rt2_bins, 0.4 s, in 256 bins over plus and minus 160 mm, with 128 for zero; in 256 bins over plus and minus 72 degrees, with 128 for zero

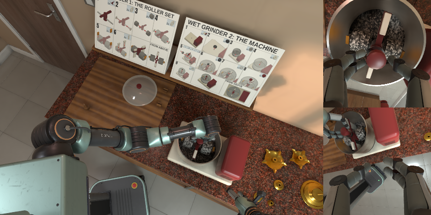R 651 -27 383, 3 44 -90, 68 -67 -31, 25, tips 0 -22 145, 12 20 147, -12 21 147. L 604 246 238, 0 0 -100, 95 -31 0, 43, tips 0 30 146, 12 -30 146, -12 -30 147. Base. Camera 354 29 1300, 7 37 -92, 98 -17 0

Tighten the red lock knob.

0 128 128 128 128 128 128 206 128 128 128 128 128 128 128 128 128 128 128 128 128 128 128 187 128 128 128 128 131 128 128 126 128 128 128 128
